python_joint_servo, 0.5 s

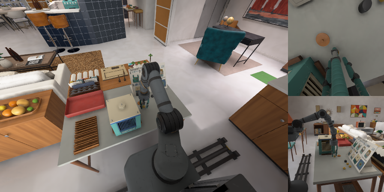R joints 26 -22 60 96 -7 27 -29, 594 -94 35, 0 0 -100, 32 -95 0, 48. Torso joints 821. Base. Camera 13 139 874, 62 -25 -74, -37 -93 0
arm.servo_j([0.454, -0.389, 1.054, 1.678, -0.116, 0.469, -0.514])
arm.gripper.move(0.048)
torso.move(0.821)
base.move(0.000, 0.000, 0.000)

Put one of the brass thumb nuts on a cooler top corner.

arm.servo_j([0.438, -0.362, 1.137, 1.572, -0.119, 0.506, -0.541])
